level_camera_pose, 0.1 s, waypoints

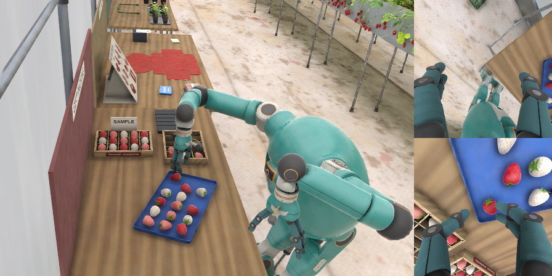R -20 953 1434, 0 100 1, -46 1 -89, 46, tips 0 -33 145, 12 30 147, -12 31 147. L 257 801 876, 0 100 0, -82 0 57, 126, tips 0 75 145, 12 -74 147, -12 -74 147. Camera 1027, 4 50 87, 100 -8 0
R495738608500600501454501411046t500500500i500500500m500500500 L564700469500600500418500557126t500500500i500500500m500500500

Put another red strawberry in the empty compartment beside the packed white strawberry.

R500739591500600500441500419045t500501501
